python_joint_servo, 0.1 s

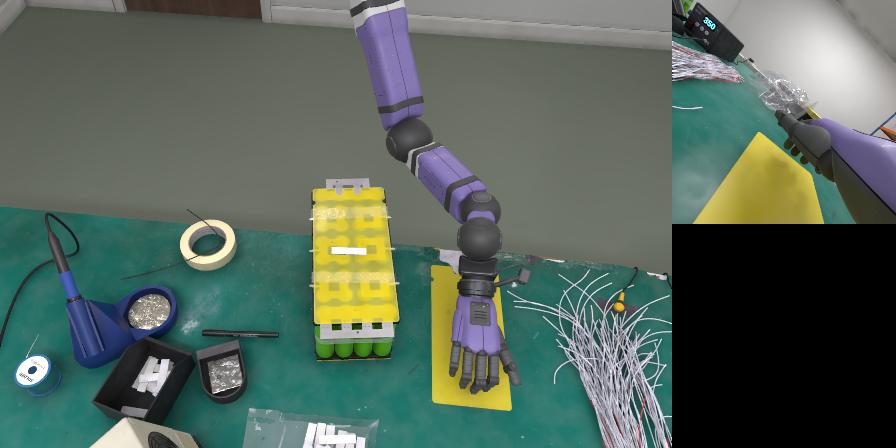R joints -32 31 75 39 -42 -12, 665 258 6, 41 -1 -91, 91 1 41, 0, tips 65 96 80, 24 85 110, 5 88 115, -14 83 111, -32 74 96. Torso joints 103. Base. Camera 1039 46 883, -61 -6 -79, -11 99 1
arm.servo_j([-0.561, 0.545, 1.303, 0.675, -0.731, -0.209])
arm.gripper.move(0.000)
arm.move_thumb(0.065, 0.096, 0.080)
arm.move_index(0.024, 0.085, 0.110)
arm.move_middle(0.005, 0.088, 0.115)
arm.move_ring(-0.014, 0.083, 0.111)
arm.move_little(-0.032, 0.074, 0.096)
torso.move(0.103)
base.move(0.000, 0.000, 0.000)

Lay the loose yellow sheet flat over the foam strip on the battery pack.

arm.servo_j([-0.514, 0.662, 1.138, 0.607, -0.760, -0.164])
arm.move_index(0.023, 0.085, 0.110)
arm.move_middle(0.005, 0.089, 0.115)
arm.move_ring(-0.014, 0.084, 0.111)
